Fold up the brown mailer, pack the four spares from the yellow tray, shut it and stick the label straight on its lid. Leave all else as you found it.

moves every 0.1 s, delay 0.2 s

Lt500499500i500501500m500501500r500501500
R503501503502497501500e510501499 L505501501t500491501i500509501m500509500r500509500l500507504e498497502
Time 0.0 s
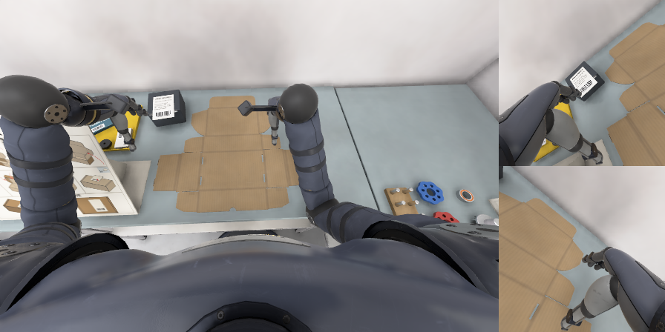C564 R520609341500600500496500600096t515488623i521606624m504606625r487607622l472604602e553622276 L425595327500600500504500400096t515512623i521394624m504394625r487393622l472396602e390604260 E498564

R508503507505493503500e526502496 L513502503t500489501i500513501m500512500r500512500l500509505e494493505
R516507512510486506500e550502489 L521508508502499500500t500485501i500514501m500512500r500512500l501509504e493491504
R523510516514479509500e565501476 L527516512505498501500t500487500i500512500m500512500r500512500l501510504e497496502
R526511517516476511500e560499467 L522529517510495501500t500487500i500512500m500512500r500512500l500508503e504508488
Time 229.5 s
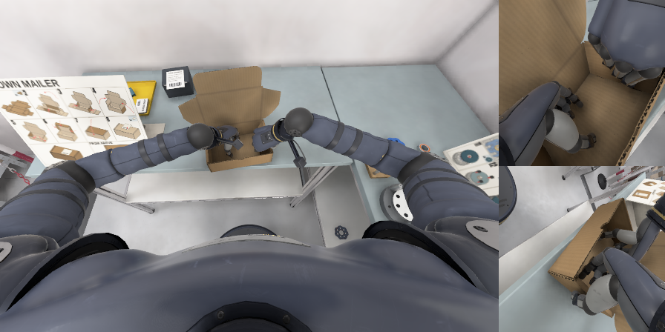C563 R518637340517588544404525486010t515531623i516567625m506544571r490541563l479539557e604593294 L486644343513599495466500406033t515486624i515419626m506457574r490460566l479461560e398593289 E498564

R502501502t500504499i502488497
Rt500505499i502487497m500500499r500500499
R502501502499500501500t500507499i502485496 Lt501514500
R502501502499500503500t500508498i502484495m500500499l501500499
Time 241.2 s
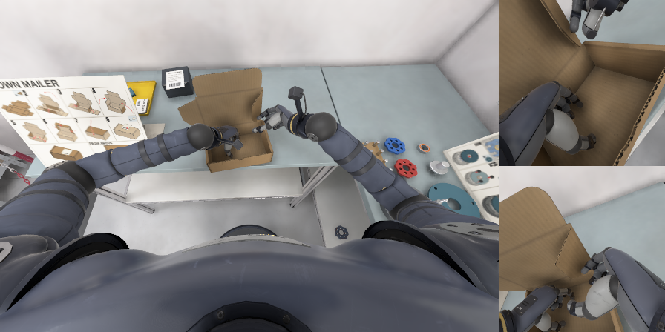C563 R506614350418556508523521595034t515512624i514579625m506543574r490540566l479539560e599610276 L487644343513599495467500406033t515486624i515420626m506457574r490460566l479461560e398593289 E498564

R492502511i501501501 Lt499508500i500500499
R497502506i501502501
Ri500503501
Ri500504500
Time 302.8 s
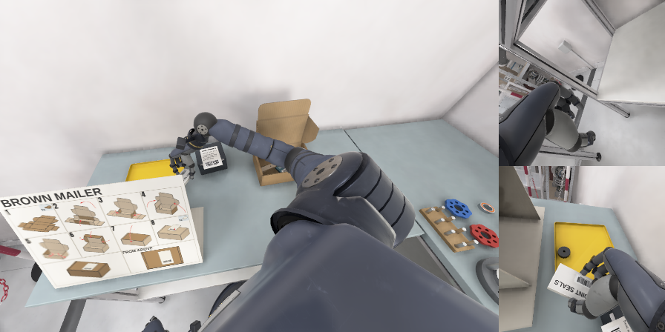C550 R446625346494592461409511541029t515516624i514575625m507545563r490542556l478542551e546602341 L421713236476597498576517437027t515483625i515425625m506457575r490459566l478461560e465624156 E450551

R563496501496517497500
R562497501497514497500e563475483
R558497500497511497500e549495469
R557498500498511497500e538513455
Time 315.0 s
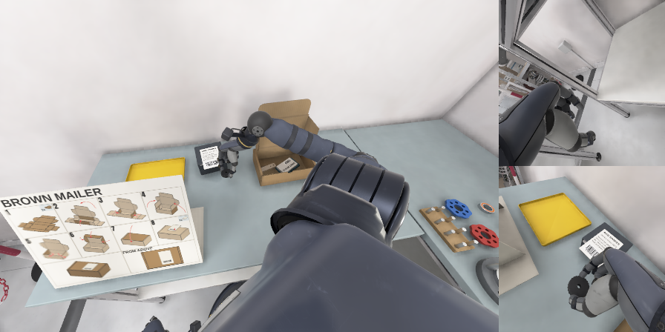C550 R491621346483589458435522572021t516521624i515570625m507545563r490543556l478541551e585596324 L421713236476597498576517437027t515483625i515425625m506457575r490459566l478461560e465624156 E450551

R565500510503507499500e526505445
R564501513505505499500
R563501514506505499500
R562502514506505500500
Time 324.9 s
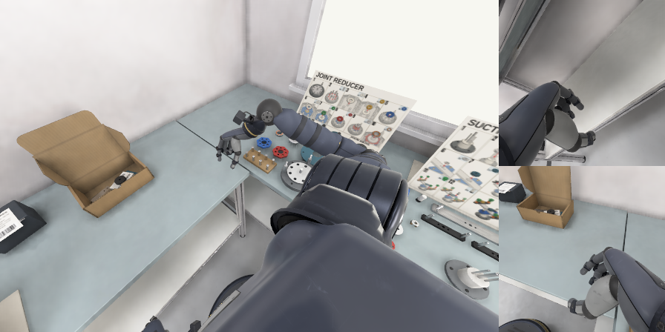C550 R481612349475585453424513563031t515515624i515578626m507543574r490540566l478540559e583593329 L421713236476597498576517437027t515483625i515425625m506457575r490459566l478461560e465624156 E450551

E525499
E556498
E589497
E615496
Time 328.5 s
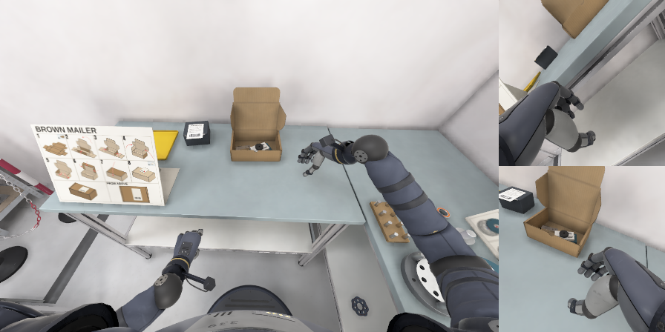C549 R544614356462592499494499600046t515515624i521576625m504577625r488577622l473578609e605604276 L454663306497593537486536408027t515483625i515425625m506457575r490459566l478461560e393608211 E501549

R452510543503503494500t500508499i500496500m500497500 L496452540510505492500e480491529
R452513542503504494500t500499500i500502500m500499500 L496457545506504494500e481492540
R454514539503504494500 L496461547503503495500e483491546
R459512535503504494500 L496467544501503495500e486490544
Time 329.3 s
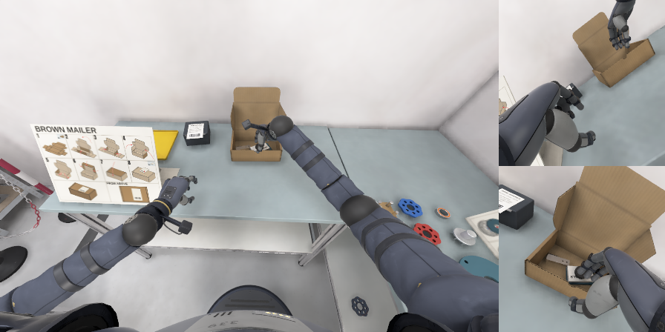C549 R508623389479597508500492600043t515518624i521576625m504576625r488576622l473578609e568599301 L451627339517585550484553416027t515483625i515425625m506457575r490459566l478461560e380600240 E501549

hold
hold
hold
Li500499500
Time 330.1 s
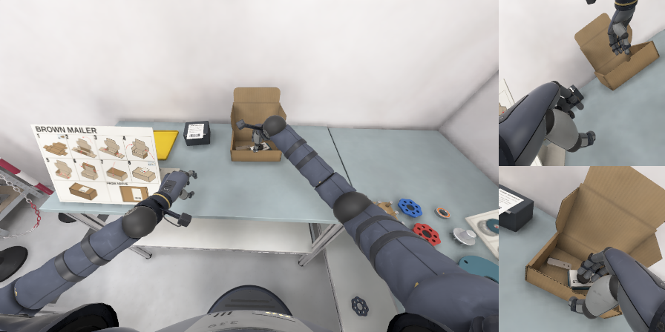C549 R507623390479597509500491600043t515518624i521576625m504576625r488576622l473578609e567599301 L451627340517585551485553417030t515484625i515421626m506457578r490460567l478461560e379600241 E501549

Lt500517497i505484497m497447525r496434538l489442537
Lm501464507r499454514l492439512
Lm501482500r501476499l499465496
Lr501490498l501485493
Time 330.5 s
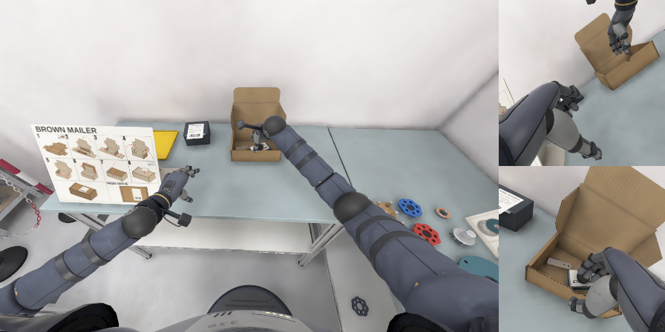C549 R507624390479597509500491600043t515518624i521576625m504576625r488576622l473578609e567599301 L451627340517585551485553417096t515511623i521395624m503402625r486403623l471411609e379600241 E501549

hold
hold
hold
hold
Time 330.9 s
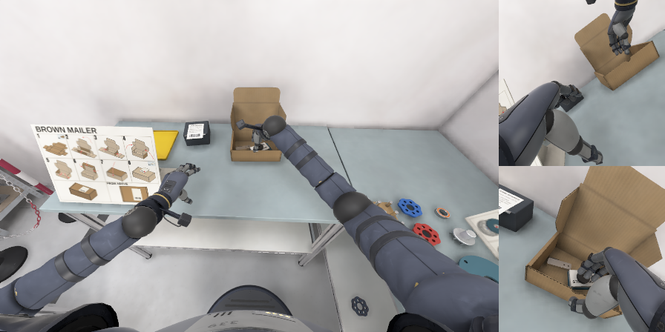C549 R507624390479597509500491600043t515518624i521576625m504576625r488576622l473578609e567599301 L451627340517585551485553417096t515512623i521395624m504394625r487393621l472399604e379600241 E501549

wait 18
Ll500498499
hold
hold
hold
hold
hold
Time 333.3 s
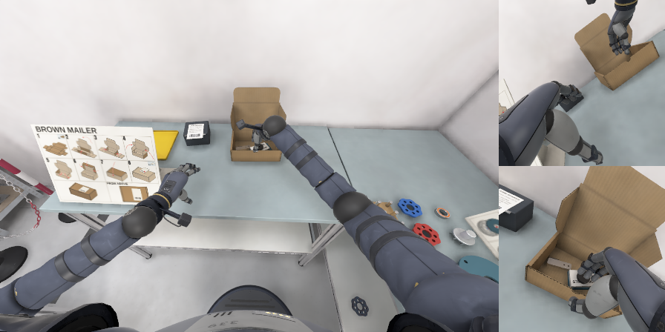C549 R507624391479597509500491600043t515518624i521576625m504576625r488576622l473578609e567599301 L451627340517585551485553417096t515512623i521395624m504394625r487393621l472396602e379600241 E501549

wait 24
R500506500
R500513499
R500522498
R500528498
R500524496
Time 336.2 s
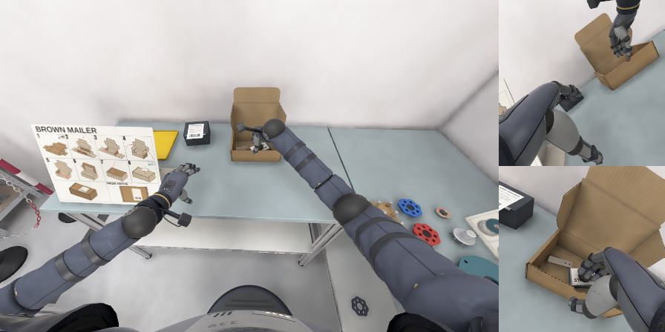C549 R507629390479597509500491600043t515518624i521576625m504576625r488576622l473578609e567601300 L451627340517585551485553417096t515512623i521395624m504394625r487393621l472396602e379600241 E501549

R500516493
R500507487500501500500
R500502479499501500500
R500499471498500500500
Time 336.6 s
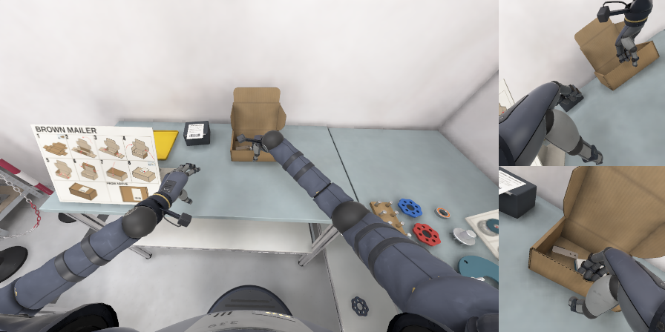C549 R507637387479597509501491600043t515518624i521576625m504576625r488576622l473578609e568605296 L451627340517585551485553417096t515512623i521395624m504394625r487393621l472396602e379600240 E501549

R500499463497499500500i500499500
R500499460496500500500
R500499460496500500500e513510485
R499500460496500500500e513509485
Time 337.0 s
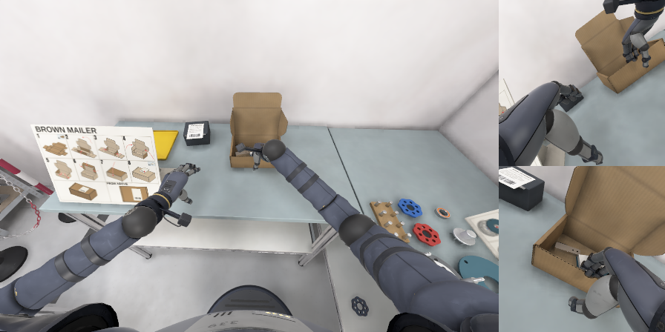C549 R507636369479598505501496600044t515518624i521577625m504577625r488577622l473578609e573611289 L451627340517585551485553417096t515512623i521395624m504394625r487393621l472396602e379600241 E501549

R499500460496500500500i500498500m500499500
R500499460495500500500
R500499460495499500500m500498500
R500499460495499500500
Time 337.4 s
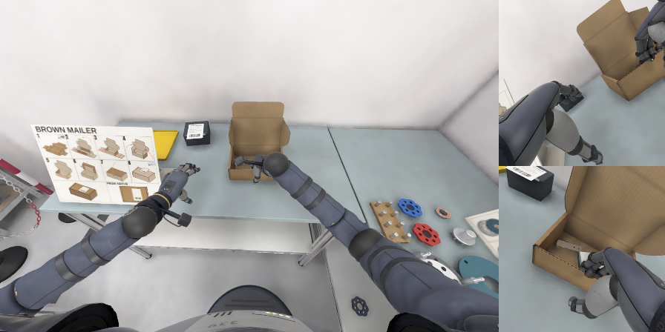C549 R507636354479598500501500600043t515518624i521576626m504577625r488577622l473578609e577615282 L451627340517585551485553417096t515512623i521395624m504394625r487393621l472396602e379600240 E501549

R499499460494500500500
R499499460494500500500
R500499462495500500500e505505488
R500499466495500500500
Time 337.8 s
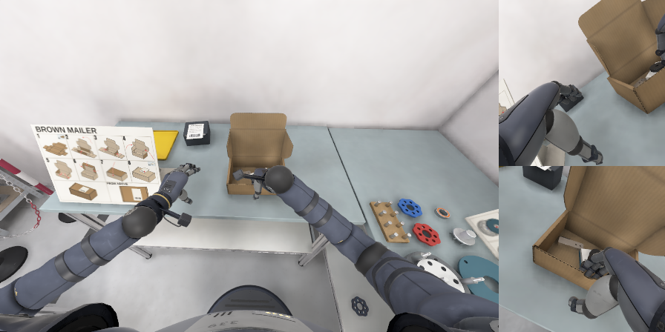C549 R507636336479597492501508600043t515518624i521576626m504576626r488577622l473578609e580619275 L451627340517585551485553417096t515512623i521395624m504394625r487393621l472396602e379600240 E501549

R500499472496499500500
R499500483497499500500
R499500493m501498499
hold
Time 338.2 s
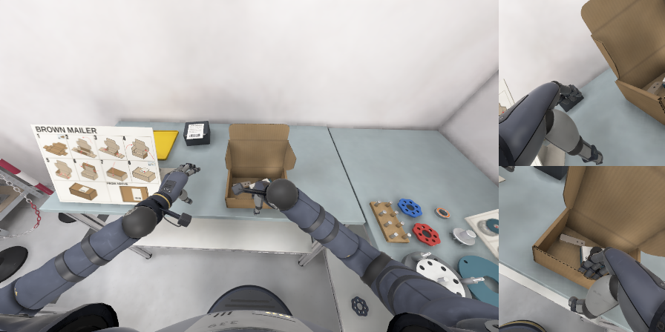C549 R507635323479597487500513599042t515518624i521575626m504575625r488576622l473578609e581621271 L451627340517585551485553417096t515512623i521395624m504394625r487393621l472396602e379600241 E501549

Rm501500500
Ri500501500m500501500
hold
hold
Rm499500500
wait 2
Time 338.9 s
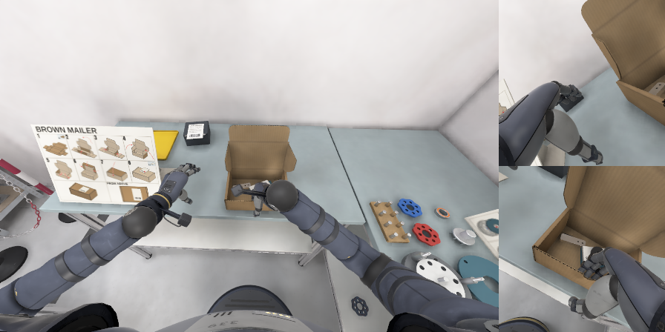C549 R507635323479597487500514599043t515518624i521576625m504576625r488576622l473578609e581621271 L451627340517585551485553417096t515512623i521395624m504394625r487393621l472396602e379600241 E501549

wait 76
R501495502 L504497505496502496500t500496501i500503501m500502500r500502500l500501501
R501489505 L509493510491504491500t500484501i500514501m500510500r500511500l500507504
R503480505 L514489517485507486500t500483501i500516501m500512500r500513500l500508504
R506474503 L518487521480509482500t500486500i500512500m500512500r500512500l501508504
R515476503501498502500 L518485522479509481500t500487500i500511500m500512500r500512500l501509504
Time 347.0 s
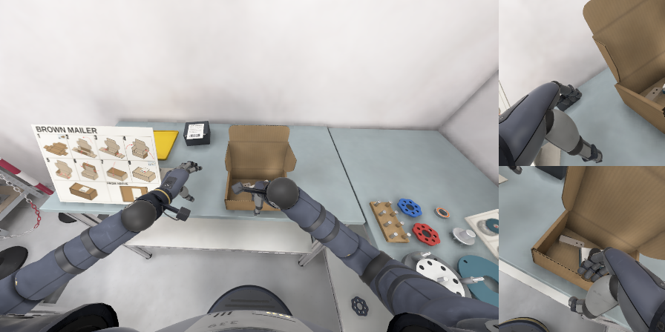C549 R507630325479597487500514599043t515518624i521576625m504576625r488576622l473578609e580620274 L456624344530588538485543411080t515499624i521407626m504402625r487402621l472401605e377595250 E501549

R527482503502495505500 L519485521480509481500t500493500i500505500m500512500r500512500l501508503
R537487502502493507500 L520485520481509481500t500493500i500505500m500511500r500511500l500510502e504484536
R546492502502491509500 L520486521481508481500i500505500m500505500r500505500l500506501e512495533
R553496503502489511500t500498500i500501500m500501500r500501500l500502500 L519487522481508481500i500502500m499500500r500503500l500505500e520507531
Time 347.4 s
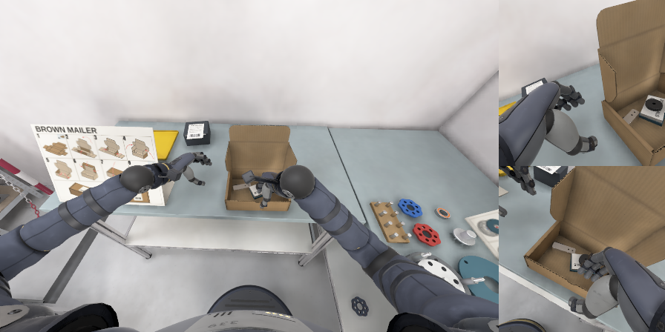C549 R516622326475596487495512599043t515518624i521576625m504576625r488576622l473578609e591617272 L464619351555583509482522404058t515489624i521416625m504415625r487415621l473410609e378587267 E501549

R558497504503488512500 L516490517485507484500t501486499i500508500m500502500
R560496507503488514500 L511493510490505489500t500498500i500502500m500501500
R549494517501491518500 L506496504495502495500t500502500i500501500m500502500
R535492531498496524500 Li500498500
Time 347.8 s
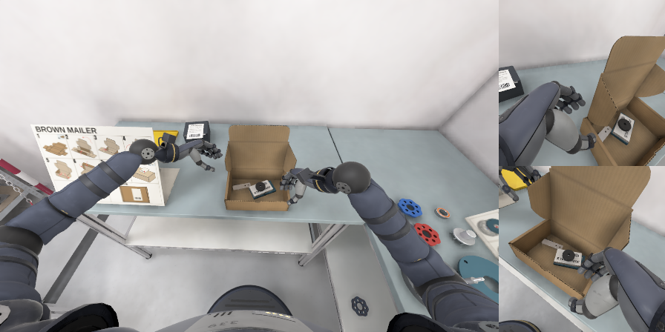C549 R542620328459590485474504596045t515516624i521577625m504577625r488577622l473580609e614608253 L472613358574564481474502404043t516479624i521422625m504419625r487420621l473417609e385590278 E501549

R521492544495500528500
R511493552492503531500
R504494552491504530500
R501495548492504527500
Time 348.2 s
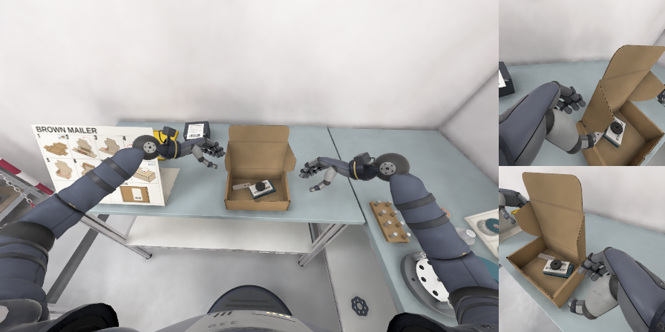C549 R552616343431570480471499596045t515516624i521577625m504577625r488577622l473580609e611609259 L473612358575564480474501404050t515486624i521421625m504420625r487420621l473417609e385590279 E501549

R491498535495503519500
R479502521497501510500t500502500i500498500m500498500r500498500l500498500
R475504511t500506500i500497500m500499500 L500500501
R478503505500500501500t500501500i500499500r500499500l500499500 L502500503
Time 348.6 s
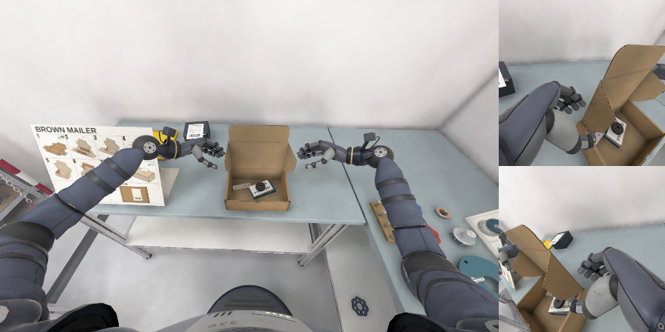C549 R549613361411539478475499597045t515516624i521577625m504577625r488577622l473580609e599612271 L473613358575564480474501404051t515486624i521421625m504420625r487420621l473417609e385590278 E501549

R483502500500500500500 L509502509
R487501496 L515503515t500497500i500503500m500502500r500502500l500501500
R488501495500501500500 L517503512500501500500t500492500i500504500r500503500l500503500
R486501495500504500500t500502500i500498500m500498500r500498500l500498500 L515502504500502500500t500498500i500502500r500502500l499500500
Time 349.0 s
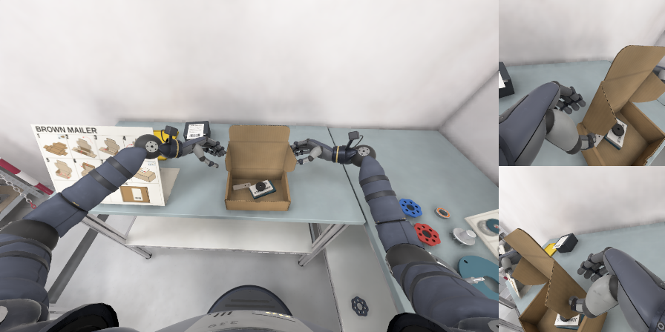C549 R541614363410538477475499597042t515518624i521575625m504576625r488576622l473578609e596613273 L476613362575563480474501404051t515486624i521421625m504420625r487420621l473417609e390592282 E501549

R484500496500506500500t501506500i500496500m500499500 L513501498500500500500t500496500i500503500m500502500r500503500l500504500
R484499497500506501500t501518497i500490498m500496499r500495500l500495500 L513500496500496500500t501485497i500509498m500506499r500505500l500505500
R487500498500505501500t503530492i500484496m500492498 L513500496500494499500t502472493i500515497m500509498
R491500499500504501500t503528491i500485496m501491498r500495500l500494500 L512500497500495499500t504464487i500519495m500511497r500505500l500506500
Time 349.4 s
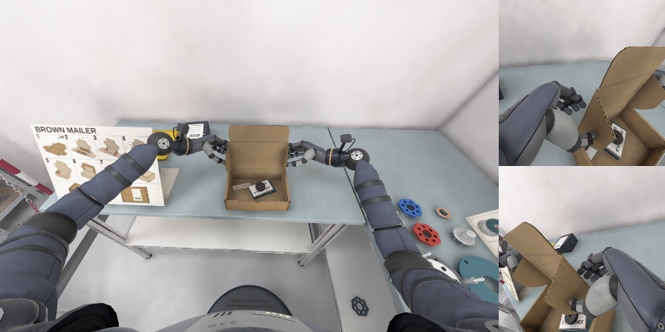C549 R533614361409537484482499598034t515524624i521571625m504574625r488574622l473576609e594617269 L483614363575563481474500403039t515479624i521426625m504423625r487424622l473422609e393593285 E501549

R492500500500504500500i499485496m501492498r500496500 L511500499500496499500t503477492r500505500l500506500
R492499501500504500500t501513495i499486496m500493499r500493500l500493500 L510500500500496499500t502486495i499515496m500508499r500508500l500508500
R492499501500504501500i499487496m500494499r500493500l500494500 L509499500500496499500t501490497i499516496m500506500r500507500l500507500
R492500501500504501500t502512496i500486496m500495500l500494500 L510499499500496499500t502490497m500506500r500506500l500506500
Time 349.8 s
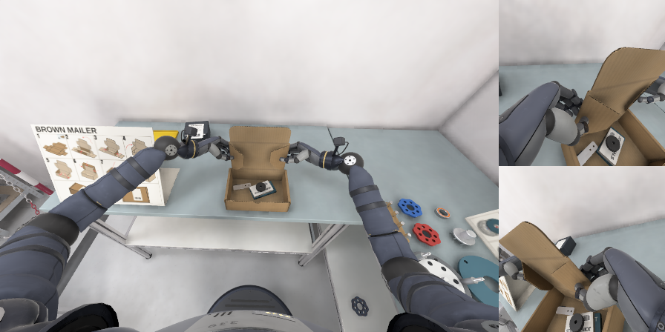C549 R530614362408537490489499599004t515543619i520560622m504563622r488567622l472569609e593618266 L487614363577563486482501402003t516455618i521439622m504435622r487431622l472429610e393594284 E501549

R492500501500504500500t503515494i500485495m500495499r500496500l500496500 L510500500500496500500t503488495
R491500501500503500500t504517493i500485495m500495499r500497500l500496500 L510500500500497500500t504485494i500513496m500504500r500505500l500504500
R491500501500503501500t504519491i500484494m500494498r500497500 L510500500499497499500
R490500501500504501500t504520491i500482493m500494498r500497500l500497500 L510501500499497499500t505482492i500515495m500504499r500504500l500503500e504503502
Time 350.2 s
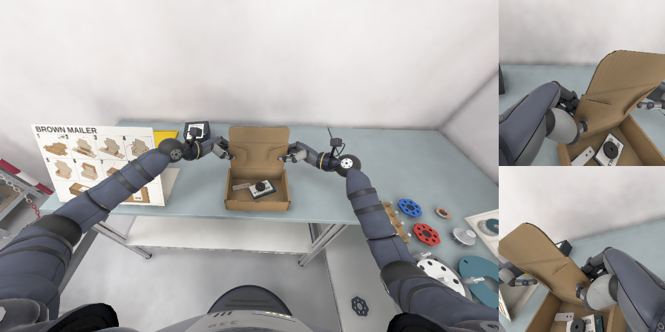C549 R530614363407537496495499600001t514543619i520559623m504560623r488562622l472563609e592619265 L488614364577563491488501401001t514457619i520441623m504440622r487437622l472435610e394595285 E501549

R491500500500503500500t504521490i500481493m500493498 L509501500500497499500t506476488i500518493m501506498
R491501499500502500500t505525487i500483494r500494498 L510501499500496499500t506474486i500517493
Rt506526486i500482493m501492498l500498500 L510501499500497499500
R490501499t505523489i500484494m501493498 L510501498500499499500t506476487i500516494m500505498r501505498
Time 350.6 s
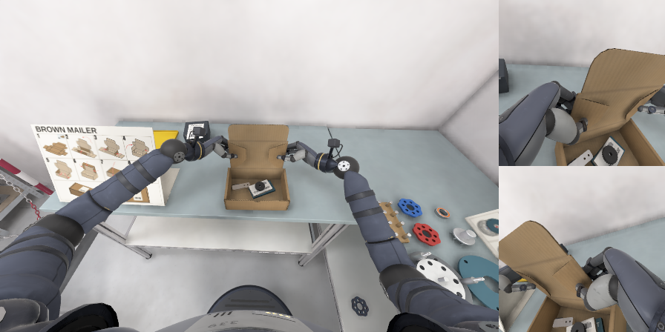C549 R529614364407536502502499600001t514543620i520559624m504559623r488559622l472560609e592620264 L489614365578562496495501400001t513457620i520441624m504441623r487441622l472438610e395596285 E501549

Rt502509496i500493498m500497499r500498499l500499500 L510501498500500499500t506479489i500515494m500504498
Rt500499500i500499500m499500500r500501500l500501500 L510501498t505483492i500513496r501504498
R491501498t500498500i500501500m499501500r500502500l500503500 Lt502493497i500506498m500502499r500501500
R494501498500498500500t500501499i500498499m500499499r501500500l500501500 Lt500501500i500500499m501500500r500499500
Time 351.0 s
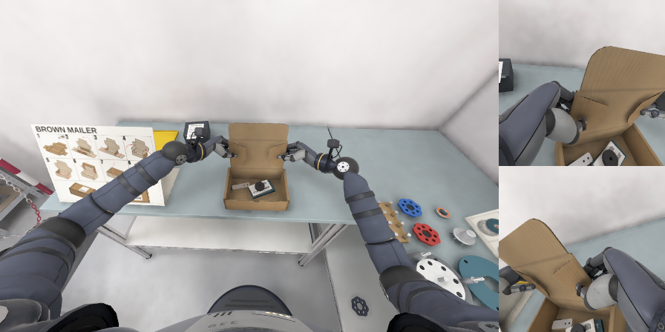C549 R529614364407536503503499600003t514542620i520560625m504560624r487559621l472559609e591620264 L490614365579562499499501400001t513456619i520441624m504440623r488441622l472438610e396597284 E501549

R499500499500497500500t500502499i500499499m500500499r500501500l500502500 L503501499t499502500i500499500m500499500r499498500l500498500
R502500498500495500500t500500499i500501499m500502499r500503500l500503500 L501501499500502500500t500499500i500501500m500501500r500499500l500499500
R503500498500495500500t501491502i500507500m500508500r500511500l500509500 L499501499500504500500t500500499i500499500m500499500r500498500l500498500
R504500498500496500500t501489503m501507501r500507500 L497500499500504501500t500501500i500498500m500497500r500497500l500497500
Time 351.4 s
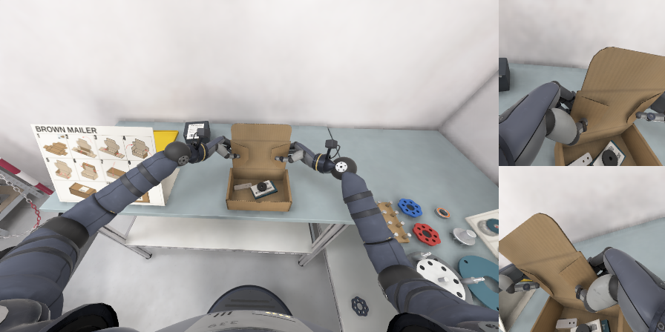C549 R527614363407536500499499600006t513540620i520561624m503561624r488560622l472561609e591620265 L492614365579561498497501400005t512459620i520439624m505439623r487439622l472438610e396598285 E501549

R506500498500496500500t502482504i501511501m501509502r500509500l501510500 L496500498500504501500t501511502i500492500m500492500r500491500l500491500
R506500498500495500500t502485503i501506501m500503502r500503500l500505500 L496500498500504500500t502513503i501493500m499493501r500494500l500493500
R506500498500495500500t502483502i501506501m500505501r500506500l500507500 L495501498500505500500t503519503i501488500m499491501r500492500l500492500
R507500499500496499500t501489500i500501500m500502500r500502500l500503500 L494500498500505500500t503516503i501495501m500497501r500497500l500496500
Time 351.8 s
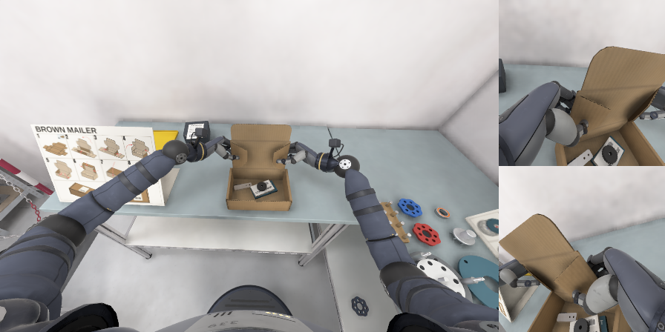C549 R530614362407536492491499600034t515522624i521572625m504571625r488571622l473572609e593619266 L490614364578562493490501400020t513468622i520432624m504432624r487432622l472430610e394595285 E501549

R509500500500496499500t501489499i500503500m500506500r500506500l500506500 L493500499500504501500t503517502i501496501m500496501r500494500l500494500
R511500500500495500500t500494499i500501500m500503500r500503500l500503500 L493500499500504501500t502513501m500497501r500495500
R517499501500494500500t499501500i500504500m500505500r500505500l500505500 L492500499500505500500t500504500i500497500m500495500r500494500l500495500
R524498503500494499500t499506500 L490499500500505500500t499497500m500496500
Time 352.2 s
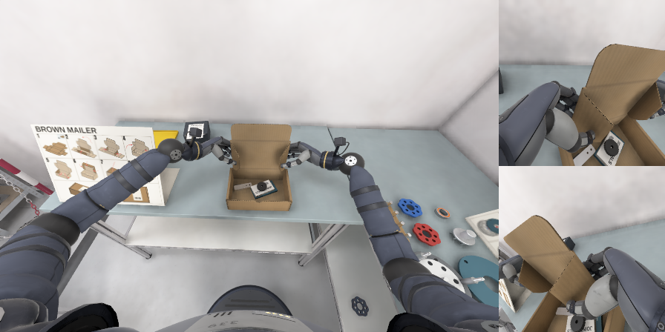C549 R533614361408537487485499599050t516510624i521575625m504574625r488575622l472577610e594617268 L488614363577563488484501401044t516486625i521426625m504428625r487427622l472425610e393593285 E501549

R530497502500495499500t499507500 L486499502500505501500i500497500m500496500r500497500l501496500
R533496501 L482498502500506501500i500498500
R524497500 L479493498500505501500
R511498499 L478489494
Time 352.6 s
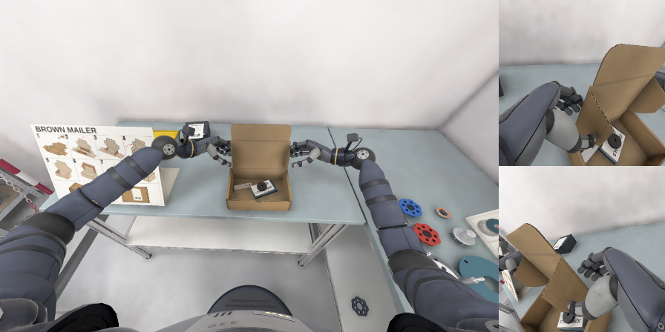C549 R544613362410537480478499597049t515514624i521578625m504578625r488579622l472581610e599613270 L482614363576563482477501403048t516485625i521423625m504423625r487422622l472420610e391592284 E501549

R503499499 L484491495500501500500e489491493
hold
hold
L501501500
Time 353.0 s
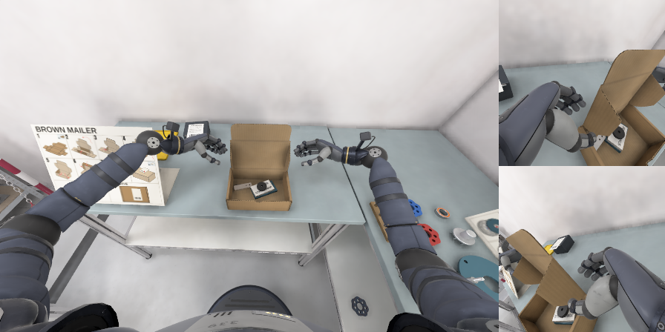C549 R549613362410538480478499597048t515515624i521578625m504578625r487579622l472581610e600612271 L475611361575564480473501404048t516485625i521422625m504422625r487422622l473419610e387589282 E501549

Rt500503500i500498500m500497500r500497500l500499500 L500499499t499502500i500498500m500498500r500498500l500498500
R501500491501500498500t500505500i500495500m500495500r500495500l500496500 L498493496503500502500t499510500i500489500m500490500r500489500l500490499
R502502480502499495500m500495500r500495500 L496484492508501505500t500518500i500481500m500482500r500482500l499484496
R506505463503499490500t500504500i500495500m500495500r500495500l500496500 L493470485514502510500t500524498i500476499m500476500r500476500l500482493
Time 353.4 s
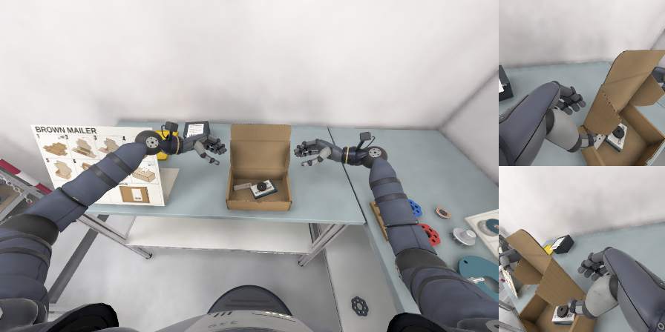C549 R549613360410539480478499597044t515517624i521576625m504576625r488576622l472580610e601612269 L474610360574565480473502404053t515487625i521419625m504419626r487419622l473415610e386588281 E501549

R509507448505498485500t500504500i500495500m500495500r500495500l500496500 L490458479519503514500t500519498i500483499m500481500l500489495
R504507444506498483500i500495500m500495500r500495500l500496500 L490458479519503514500r500489499
R495507448506498481500t500504500i500495500m500495500r500495500l500496500 L492465484515502511500i500498499l499494497
R475508464506498477500t500504500i500495500m500495500r500495500l500496500 L495480492509502507500
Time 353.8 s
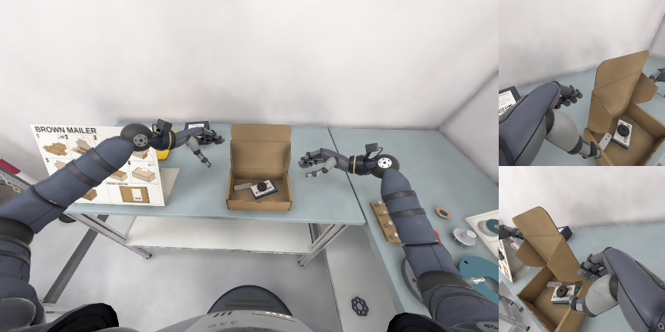C549 R552616344418555481476498597034t515522624i521570625m504570625r488571622l472575610e611612251 L470597355562578494468518407096t515511623i521395624m504395626r487396622l473400605e378579276 E501549

R454507481506499473500t500504500i500495500m500495500r500495500l500495500e500499510 L497494499
R441505491506501471500t500504500i500495500m500495500r500495500l500495500e480510534 Li500497499
R436504496507503471500t500504500i500495500m500495500r500495500l500494500e462517549
R438504504507506474500t500504500i500495500m500495500r500495500l500494500e446519555
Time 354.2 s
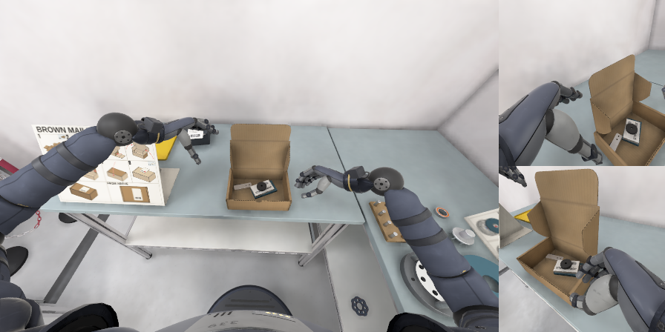C549 R535621329449585487474499596022t515526624i521564625m504563625r488564622l472569610e611611252 L468589352555584502464526410096t515512623i521398625m504394626r487393621l472396602e376576275 E501549

R441504512507509477500t500504500i500495500m500495500r500494500l501494500 L500499499
R444506518506512480500t500504500i500495500m500495500r500494500l501494500
R447508522506513483500t500505500i500495500m500495500r500494500l500494500
R455516521505511487500t500505500i500495500m500494500r500494500l500494500
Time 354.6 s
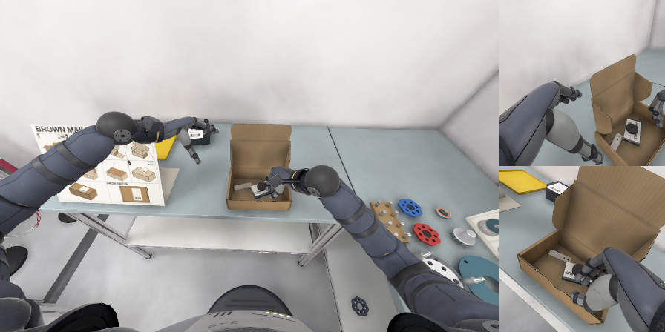C549 R510624334481598500486497599012t515531624i521558626m504557626r487557622l473561610e584618275 L468589352555584502464526410096t515512623i521396625m504394626r487393621l472396602e376576276 E501549

R466526518503507491500t500505500i500494500m500495500l500494500
R478535514502503495500t499505500l500495500
R487539512501501499500t499505500
R494537509t500505500e499504493
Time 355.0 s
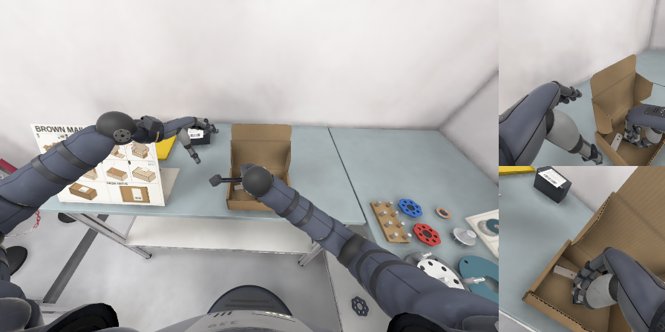C549 R495634342497600507497493600000t515537624i521552626m504551626r487551622l472554610e565618282 L468589352555584502464526410096t515512623i521396625m504394626r487393621l472396602e377576276 E501549

R498530506t500504500e502503495
R500521507t501509497i500494498m500497499
R501511509t502519492i499489495m500494497
R501504511t503524489i498486494m501493497
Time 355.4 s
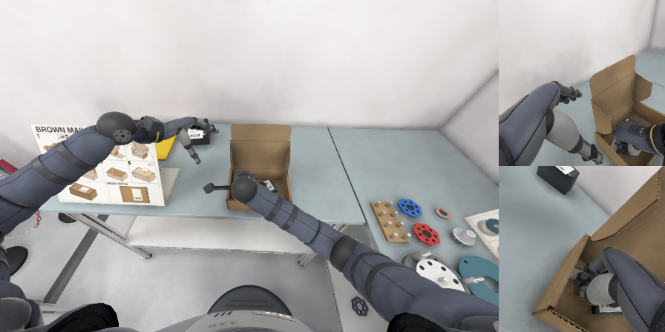C549 R492646346496600507497493600000t515541625i521551626m504550625r488551622l472553610e564619280 L468589352555584502464526410096t515512623i521396625m504394626r487393621l472396602e376576276 E501549

R501501512t503519492i498489495m501496498
R501501509t502513494i500491496m500498498
R501501504t501503498i502496498m499500499
R501498497t501499499i501498499m499501500
